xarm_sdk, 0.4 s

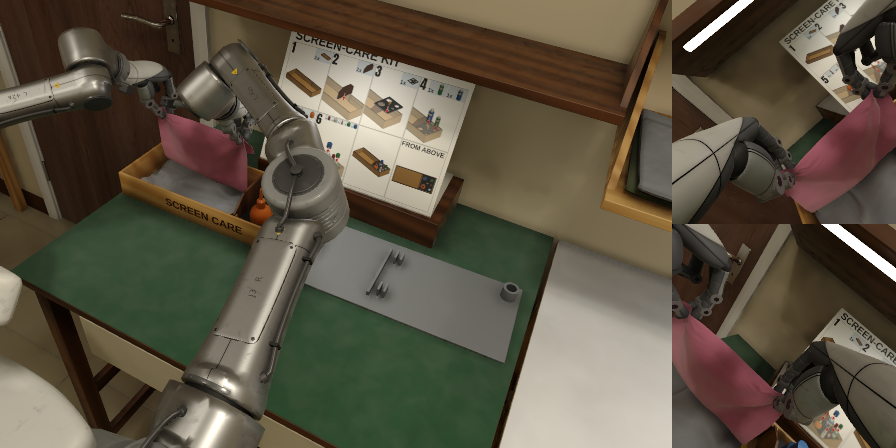R 792 96 171, 22 -1 -97, 97 12 22, 0, tips 18 45 133, 25 59 135, 7 58 135, -11 46 60. L 793 290 175, 23 -1 -97, -96 19 -22, 0, tips 18 -44 133, 26 -59 135, 7 -58 134, -11 -47 60. Base. Camera -63 -428 800, 72 24 -65, 39 -92 9
right.set_servo_cartesian([791.8, 96.4, 171.4, 167.2, 2.3, 96.4])
right.set_gripper_position(0)
right.move_thumb(17.6, 44.6, 133.3)
right.move_index(25.3, 59.4, 135.4)
right.move_middle(6.8, 58.1, 134.8)
right.move_ring(-10.9, 46.4, 60.3)
left.set_servo_cartesian([793.2, 289.7, 174.7, -167.0, 1.8, -100.7])
left.set_gripper_position(0)
left.move_thumb(17.6, -44.1, 133.1)
left.move_index(25.8, -58.6, 135.0)
left.move_middle(6.8, -58.2, 133.9)
left.move_ring(-10.9, -47.0, 60.3)
base.move(0.0, 0.0, 0.0)

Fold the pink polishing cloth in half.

right.set_servo_cartesian([768.8, 96.7, 149.3, 168.3, 2.3, 96.5])
right.move_thumb(18.7, 55.0, 129.2)
right.move_index(23.9, 52.2, 132.8)
right.move_middle(6.3, 53.6, 132.2)
right.move_ring(-10.9, 46.6, 61.0)
left.set_servo_cartesian([771.8, 290.4, 152.2, -168.3, 1.8, -101.1])
left.move_thumb(18.4, -54.3, 129.3)
left.move_index(24.0, -53.4, 133.0)
left.move_middle(5.9, -54.8, 132.5)
left.move_ring(-10.8, -47.0, 60.2)
base.move(0.1, 0.0, 0.0)
